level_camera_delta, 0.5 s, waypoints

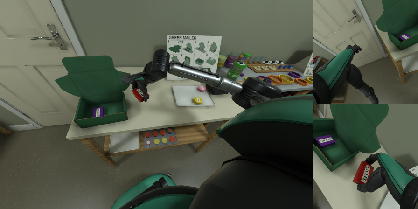R -54 348 368, -1 100 1, -59 -1 81, 70, tips 15 4 124, 24 88 125, 7 88 125, -10 42 56, -22 42 51. L -471 309 78, 7 98 20, 32 16 -93, 96, tips 16 36 106, 21 -130 107, 4 -130 108, -13 -131 105, -31 -125 83. Base. Head -30 42. Camera 481, 5 75 66, 100 -7 0

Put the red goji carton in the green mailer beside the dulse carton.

R387522477501540500485t500513500i500492500m500494500r500500501l500500500 L500500500500500500500t500500500i500500500m500500500r500500500l500500500 B500500500
